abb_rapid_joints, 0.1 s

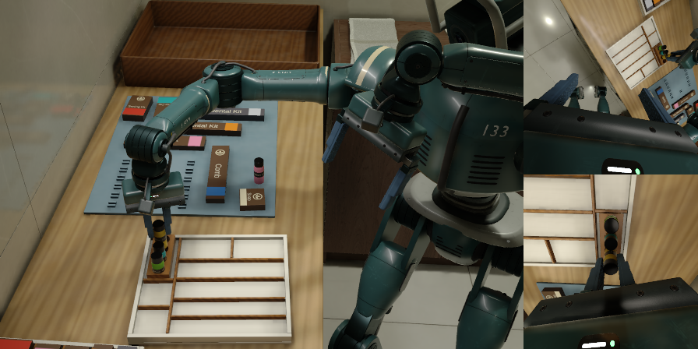R joints 85 62 -77 79 -94 98 -35, 502 -427 89, -1 -1 -100, 78 -62 0, 23. L joints 143 10 -107 83 -46 76 -122, 419 -47 349, 24 -21 -95, -18 -97 17, 110. Torso joints 373. Base. Camera 1110 297 956, -62 -48 -62, -61 80 0
T_ROB_R: MoveAbsJ [84.5,61.8,-76.7,79.4,-94.4,98.3,-34.8], vmax, fine, tool0;
T_ROB_R: g_MoveTo 23.0;
T_ROB_L: MoveAbsJ [143.2,10.4,-106.5,83.3,-46.1,76.4,-122.1], vmax, fine, tool0;
T_ROB_L: g_MoveTo 110.0;
Set_torso [373.3];
Set_base [0.0,0.0,0.0];

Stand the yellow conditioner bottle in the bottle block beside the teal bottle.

T_ROB_R: MoveAbsJ [84.2,61.9,-76.7,79.4,-94.4,97.9,-34.7], vmax, fine, tool0;
T_ROB_R: g_MoveTo 20.0;
Set_base [0.2,0.1,0.0];
